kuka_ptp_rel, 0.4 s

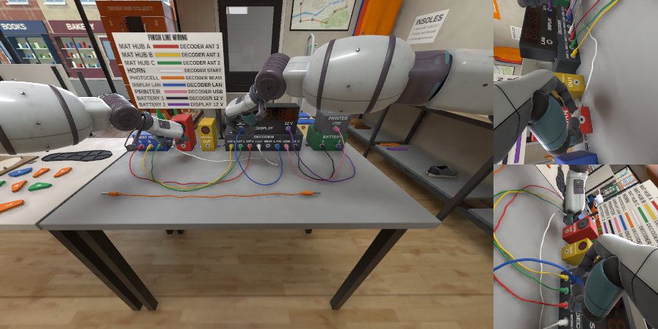R joints 144 33 -100 97 77 -46 0, 868 15 160, 46 -13 -88, 41 91 8, 2, tips 23 42 133, 27 73 136, 9 56 78. L joints 147 57 -116 95 81 -29 -32, 923 319 84, 61 28 -74, -42 91 0, 0, tips 24 -45 133, 28 -73 136, 9 -56 78. Torso joints 279. Base. Head 0 33. Camera 267 0 398, 84 0 -55, 0 -100 0

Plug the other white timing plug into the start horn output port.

R: PTP_REL {A1 -5.42, A2 -2.90, A3 7.52, A4 -13.43, A5 20.81, A6 -1.28, A7 -34.13}
R: GRIP(0.0)
L: PTP_REL {A1 -7.32, A2 -0.36, A3 10.30, A4 -7.87, A5 28.84, A6 -6.52, A7 -39.37}
